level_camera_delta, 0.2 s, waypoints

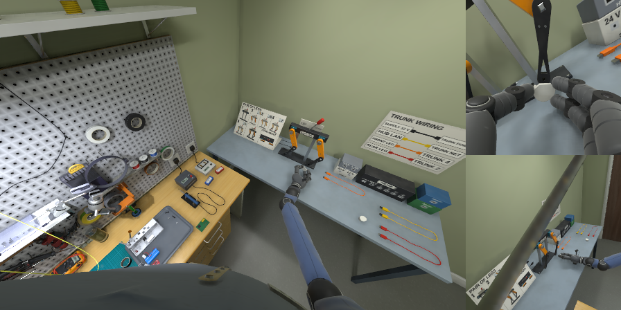R 520 904 701, 57 12 81, 63 57 -53, 24, tips 0 -25 176, 15 22 177, -15 22 178. Base. Camera 960, 0 73 69, 100 0 0

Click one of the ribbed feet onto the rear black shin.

R506501509497500499485t500503500i500499500m500496499 B500500500
